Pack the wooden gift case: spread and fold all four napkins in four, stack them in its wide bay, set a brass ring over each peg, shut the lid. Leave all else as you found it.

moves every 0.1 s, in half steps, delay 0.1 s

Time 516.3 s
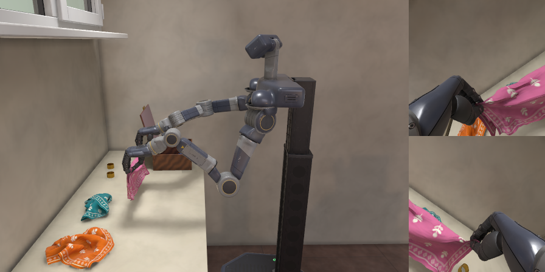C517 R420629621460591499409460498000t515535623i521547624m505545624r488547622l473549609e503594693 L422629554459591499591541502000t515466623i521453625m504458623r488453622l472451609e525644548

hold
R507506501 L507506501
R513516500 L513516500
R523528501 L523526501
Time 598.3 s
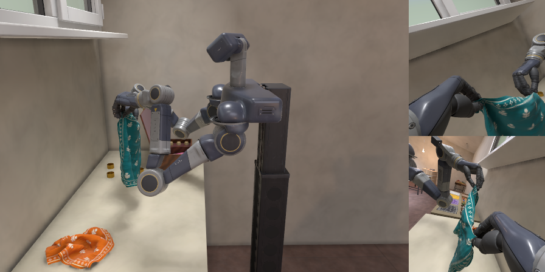C517 R420597594521586454463464415000t515544624i522552626m506544623r487547622l472549609e474613652 L421567554450578537575561474000t515458625i522448626m506453624r488453622l472451609e457615497

R505514479504506491500 L510478515494486514500
R505512479503504494500e500500500 L510480515495488512500
R504510482503504494500 L507482512494488510500
R504506486502504495500 L506488508498492508500
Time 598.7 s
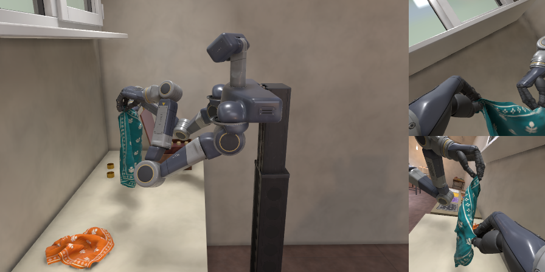C517 R421600591524586456459468415000t515544624i522552626m506544623r487547622l472549609e474613652 L422564557441575529572566478000t515458625i522448626m506453624r488453622l472451609e454610501

R504504491501502497500 L505492504498496505500
hold
hold
R501498497
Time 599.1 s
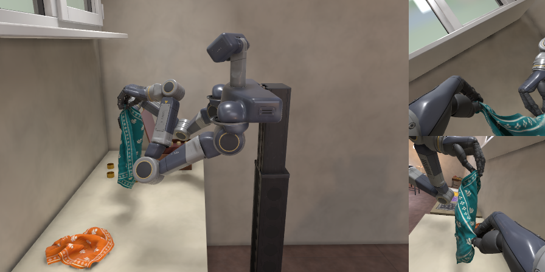C517 R421600590525586456457469415000t515544624i522552626m506544623r487547622l472549609e474614652 L422563557439574528571567478000t515458625i522448626m506453624r488453622l472451609e453609502

hold
Rt505533481i496477488m499494496r500502500l500502500
Rt502514493i498492496m499504500r499511501l498508501
Rt501490499i499512500m499517502r500521500l498518501
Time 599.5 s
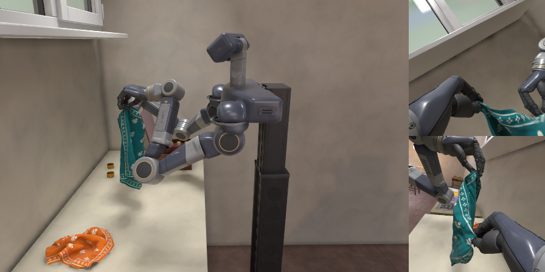C517 R421600590525586456457469415000t515544624i523552626m506545623r487549622l472551609e474614652 L422563557439574528571567478000t515458625i522448626m506453624r488453622l472451609e454609502

Rt500478501i499518500m499521502r499521500l500519501
Rt500475501i498519499m499518502r501515500l501514500
Rt499482501i499512499m499515501r501508499l501507499
Rt500494500i500504499m499508500l501506499
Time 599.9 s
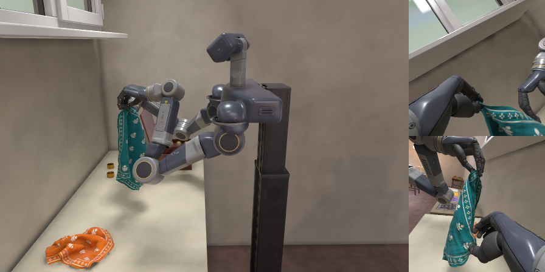C517 R421600590525586456457469415032t515522624i521572625m505566625r487571622l472570610e474614652 L422563557439574528571567478000t515458625i522448626m506453624r488453622l472451609e454609502

hold
Rt500502500
hold
hold
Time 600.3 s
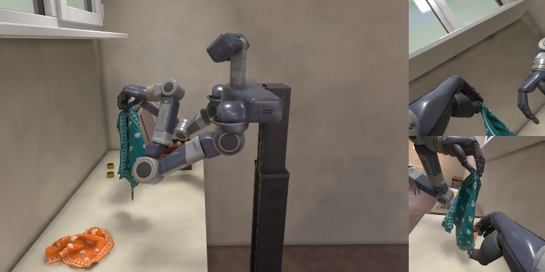C517 R421600590525586456457469415034t515522624i521572625m504571625r488572621l473574609e474614652 L422563557439574528571567478000t515458625i522448626m506453624r488453622l472451609e454609502

hold
hold
hold
R504500498502500499500
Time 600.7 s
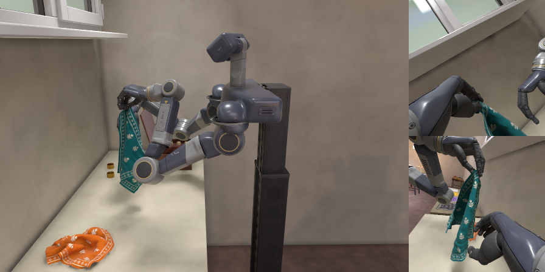C517 R421600590525586456457469415034t515523624i521572625m504571625r488572621l473574609e474614652 L422563557439574528571567478000t515458625i522448626m506453624r488453622l472451609e454609502

R504502503501502497500
R502506508501504493500
R502510512500504491500
R501512515501506488500
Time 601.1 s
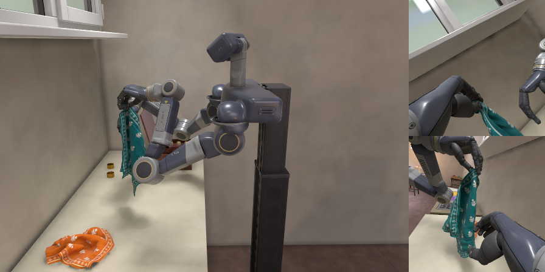C517 R421602592528585455454471416034t515523624i521572625m504571625r488572621l473574609e475614652 L422563557439574528571567478000t515458625i522448626m506453624r488453622l472451609e454609502

R501516515500508487500
R502518517499508485500
R502520517499508485500
R501520515499510485500
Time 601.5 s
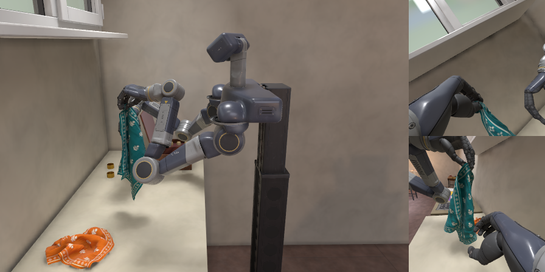C517 R421606596535581453446476419034t515523624i521572625m504571625r488572621l473574609e477616653 L422563557439574528571567478000t515458625i522448626m506453624r488453622l472451609e454609502

R502520512500510487500
R502522512500510487500
R503524510497510486500
R502524508497512486500
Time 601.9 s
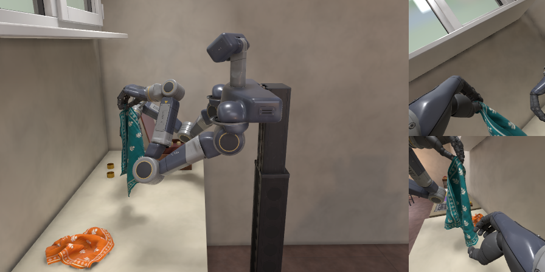C517 R421611599539576449438481424034t515523624i521572625m504571625r488572621l473574609e480619653 L422563557439574528571567478000t515458625i522448626m506453624r488453622l472451609e454609502

R502524508498512488500
R504524507498512488500
R503524505496512488500e519514501
R503526505496512488500
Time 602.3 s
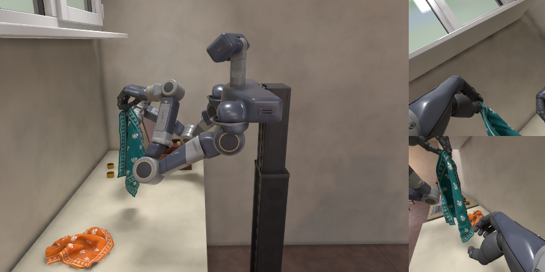C517 R421616601542571443429486431034t515523624i521572625m504571625r488572621l473574609e484623653 L422563557439574528571567478000t515458625i522448626m506453624r488453622l472451609e454609502

R505528504496512488500
R505526504497512490500
R504522503496512493500
R503520501497510495500
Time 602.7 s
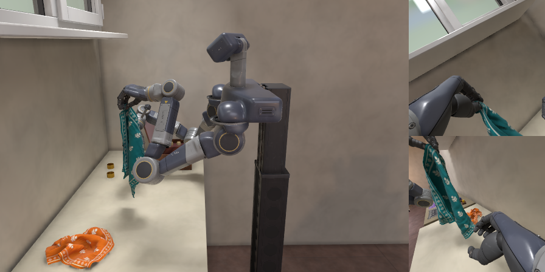C517 R422623602541565437422490439034t515523624i521572625m504571625r488572621l473574609e488627652 L422563557439574528571567478000t515458625i522448626m506453624r488453622l472451609e454609502

R504516500497508495500
R504508500
hold
R501498497502500499500
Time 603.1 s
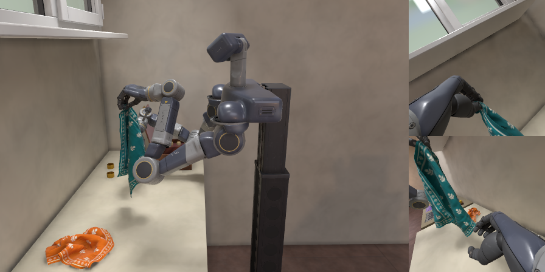C517 R422624602541564435420491441034t515523624i521572625m504571625r488572621l473574609e490629651 L422563557439574528571567478000t515458625i522448626m506453624r488453622l472451609e454609502

hold
R503498496500500500500
hold
hold
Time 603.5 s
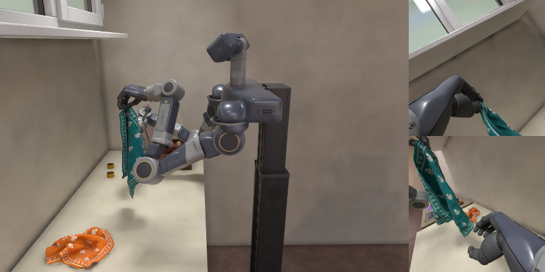C517 R422624602541564435420491441034t515523624i521572625m504571625r488572621l473574609e490629651 L422563557439574528571567478000t515458625i522448626m506453624r488453622l472451609e454609502

R502498499
hold
hold
hold
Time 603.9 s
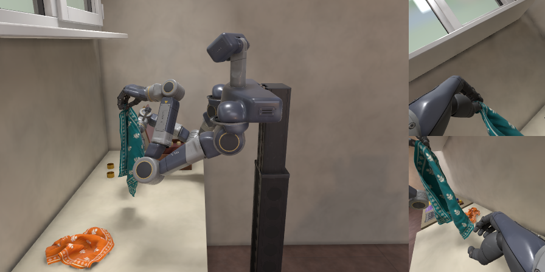C517 R422624602541564435420491441034t515523624i521572625m504571625r488572621l473574609e490629651 L422563557439574528571567478000t515458625i522448626m506453624r488453622l472451609e454609502

hold
hold
hold
hold
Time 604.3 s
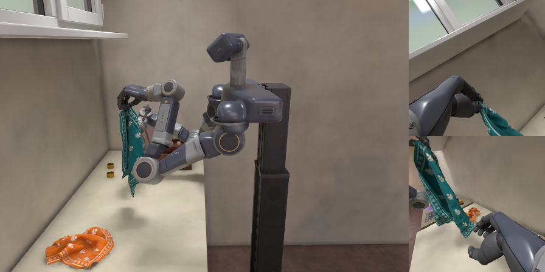C517 R422624602541564435420491441034t515523624i521572625m504571625r488572621l473574609e490629651 L422563557439574528571567478000t515458625i522448626m506453624r488453622l472451609e454609502

hold
hold
hold
hold
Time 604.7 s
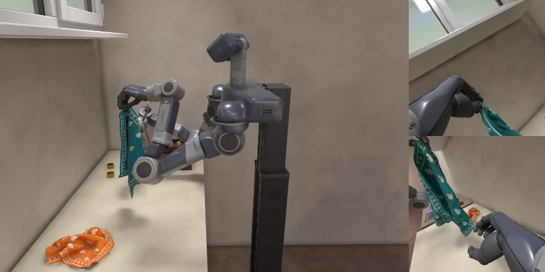C517 R422624602541564435420491441034t515523624i521572625m504571625r488572621l473574609e490629651 L422563557439574528571567478000t515458625i522448626m506453624r488453622l472451609e454609502

hold
hold
hold
hold
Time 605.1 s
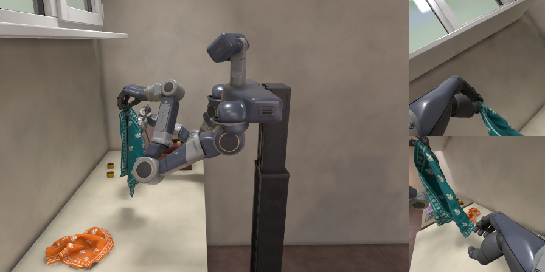C517 R422624602541564435420491441034t515523624i521572625m504571625r488572621l473574609e490629651 L422563557439574528571567478000t515458625i522448626m506453624r488453622l472451609e454609502

hold
hold
hold
hold
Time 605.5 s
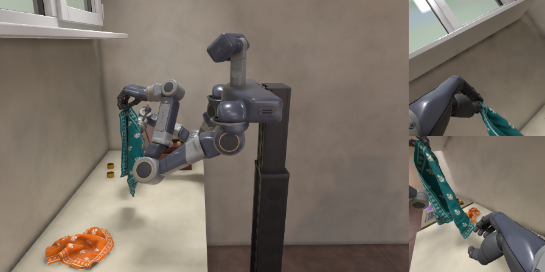C517 R422624602541564435420491441034t515523624i521572625m504571625r488572621l473574609e490629651 L422563557439574528571567478000t515458625i522448626m506453624r488453622l472451609e454609502

hold
hold
hold
hold
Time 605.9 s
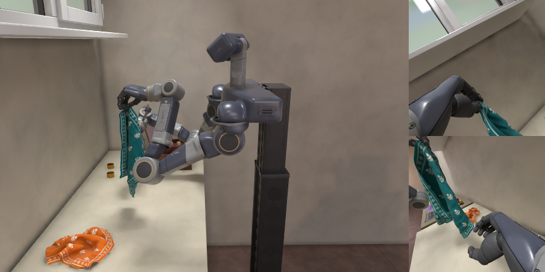C517 R422624602541564435420491441034t515523624i521572625m504571625r488572621l473574609e490629651 L422563557439574528571567478000t515458625i522448626m506453624r488453622l472451609e454609502

hold
hold
hold
hold
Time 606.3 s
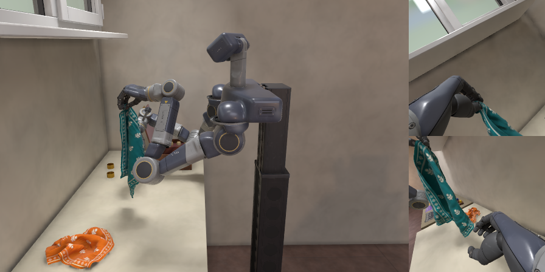C517 R422624602541564435420491441034t515523624i521572625m504571625r488572621l473574609e490629651 L422563557439574528571567478000t515458625i522448626m506453624r488453622l472451609e454609502

hold
hold
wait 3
R505494493500502500500t500503500i500497500m500497500r500497500l500497500
R510488488499502498500t500504500i500499500m500499500
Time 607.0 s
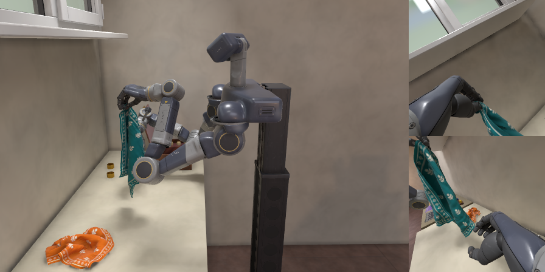C517 R422624602541564435420491441034t515523624i521572625m504571625r488572621l473574609e490629651 L422563557439574528571567478000t515458625i522448626m506453624r488453622l472451609e454609502

R513480482498504496500t501517496i499492499m500496499
R515474474498506496500t500502500i500499500m500499500
R519470467498508496500t501513497i500493499m500495499
R521468464497508495500t499492502i500502501m500500501
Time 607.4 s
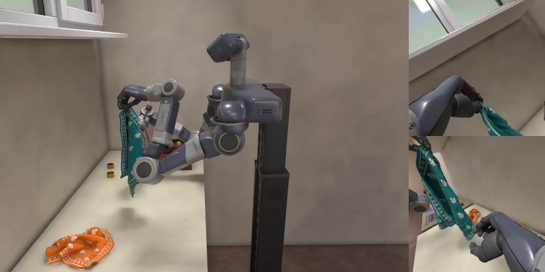C517 R424620597540562433417492444020t516532623i521567625m504568625r488569621l472571609e492630650 L422563557439574528571567478000t515458625i522448626m506453624r488453622l472451609e454609502

R519468460494508494500e506504499
R519470458494508494500
R520472457494510494500
R520472457495510496500
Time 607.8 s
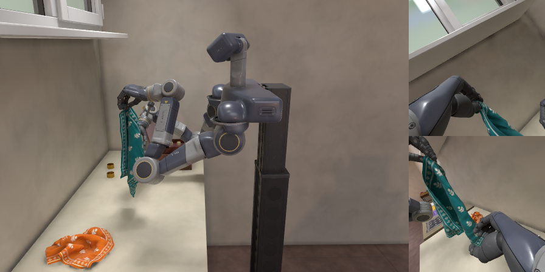C517 R428613589538558428414494450027t515526624i521568625m504568625r488569621l472571609e493632649 L422563557439574528571567478000t515458625i522448626m506453624r488453622l472451609e454609502

R520472457495510496500
R519474456493510495500
R518478454493510495500
R516482453493508495500
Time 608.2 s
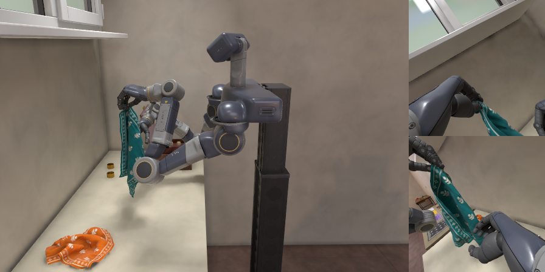C517 R432607579534553423410496457027t515526624i521568625m504568625r488569621l472571609e494634646 L422563557439574528571567478000t515458625i522448626m506453624r488453622l472451609e454609502

R512488450494506497500
R508494448495502498500
R506500452495500498500e494506489
R504504457496500497500
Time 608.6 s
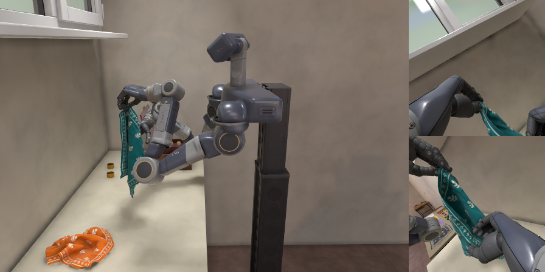C517 R434605568533549419408496460027t515526624i521568625m504568625r488569621l472571609e493636643 L422563557439574528571567478000t515458625i522448626m506453624r488453622l472451609e454609502

R504504469497500499500
R504504478
hold
hold
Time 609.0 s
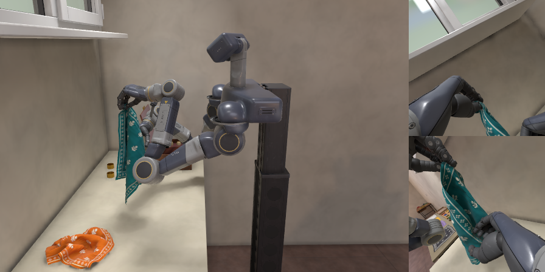C517 R434606563534547419408496460027t515526624i521568625m504568625r488569621l472571609e492637642 L422563557439574528571567478000t515458625i522448626m506453624r488453622l472451609e454609502

R502498499
hold
hold
hold
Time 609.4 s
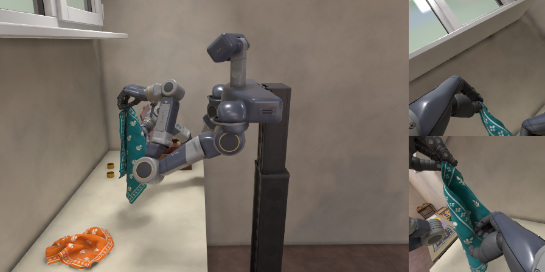C517 R434606563534547419408496460027t515526624i521568625m504568625r488569621l472571609e492637642 L422563557439574528571567478000t515458625i522448626m506453624r488453622l472451609e454609502

hold
R501500497
hold
hold
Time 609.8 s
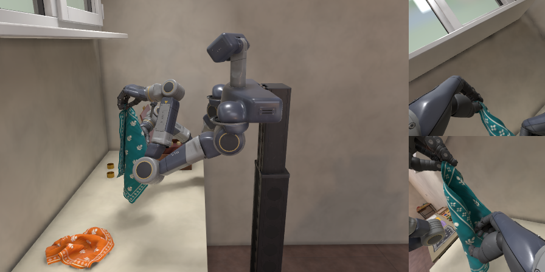C517 R434606563534547419408496460027t515526624i521568625m504568625r488569621l472571609e492637642 L422563557439574528571567478000t515458625i522448626m506453624r488453622l472451609e454609502

hold
hold
hold
hold
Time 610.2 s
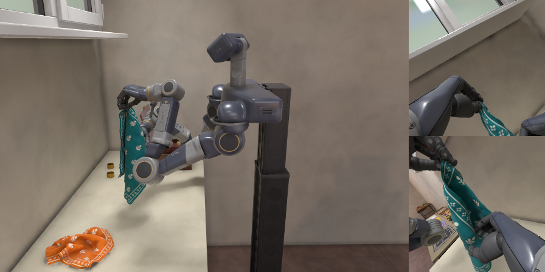C517 R434606563534547419408496460027t515526624i521568625m504568625r488569621l472571609e492637642 L422563557439574528571567478000t515458625i522448626m506453624r488453622l472451609e454609502

hold
hold
hold
hold
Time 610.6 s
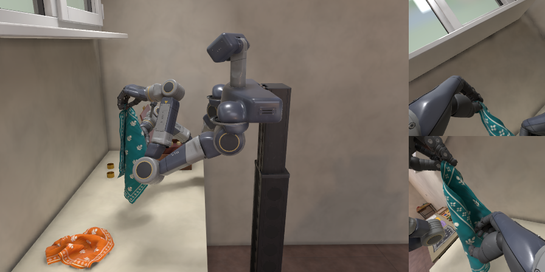C517 R434606563534547419408496460027t515526624i521568625m504568625r488569621l472571609e492637642 L422563557439574528571567478000t515458625i522448626m506453624r488453622l472451609e454609502

hold
hold
hold
hold
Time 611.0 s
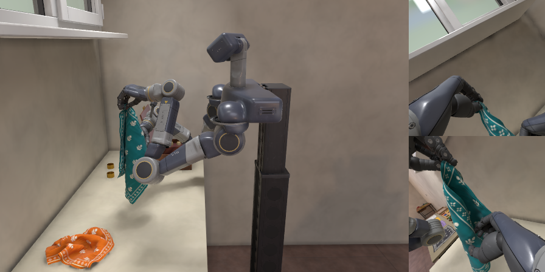C517 R434606563534547419408496460027t515526624i521568625m504568625r488569621l472571609e492637642 L422563557439574528571567478000t515458625i522448626m506453624r488453622l472451609e454609502

hold
hold
hold
hold
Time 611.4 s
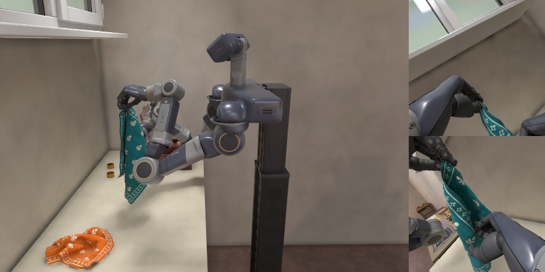C517 R434606563534547419408496460027t515526624i521568625m504568625r488569621l472571609e492637642 L422563557439574528571567478000t515458625i522448626m506453624r488453622l472451609e454609502

hold
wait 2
R503498501499502498500t500499500m500501500
R505498504500506500500t500491500i500509500m500509500r500509500l500509500
R505496509500510500500t500482500i500517500m500517500r500514501l500517500
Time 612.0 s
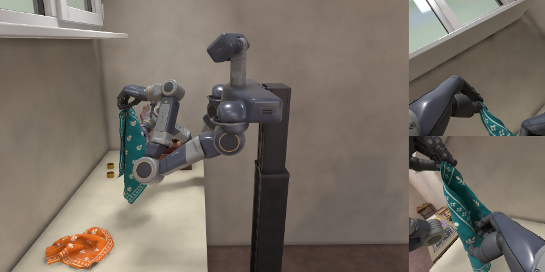C517 R434606563532547418408497462031t515524624i521570626m504570625r488571621l472573609e493637642 L422563557439574528571567478000t515458625i522448626m506453624r488453622l472451609e454609502

R506494515500514500500t500482500i500517500m500517500r500514501l500517500
R509494520500520500500r500511500
R509494518500526500500
R511494512500530500500
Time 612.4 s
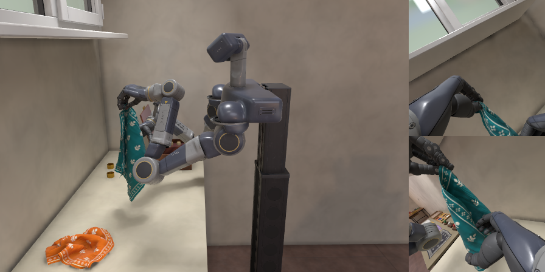C517 R434605567522547414404497473064t515507624i521586626m504586625r488586622l472590609e499640640 L422563557439574528571567478000t515458625i522448626m506453624r488453622l472451609e454609502

R510494506500530500500i500501500
R510494502500530500500
R509494500500526500500
R506496499500522500500
